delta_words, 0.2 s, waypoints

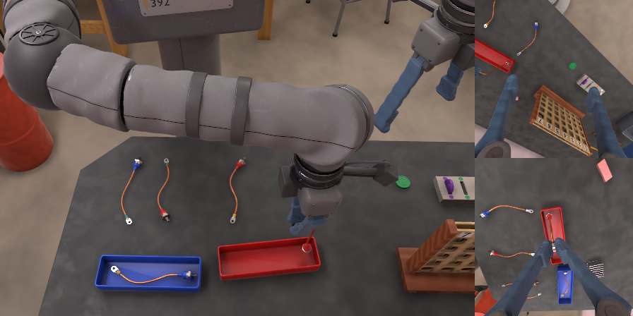R 106 593 290, 0 100 0, 12 0 -99, 4. L 286 471 436, 0 100 0, 87 0 48, 124. Camera 756, 1 82 58, 100 -1 0

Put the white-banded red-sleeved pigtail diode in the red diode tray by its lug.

R left 29 down 31 near 3 tipaway 0 close 4 L right 0
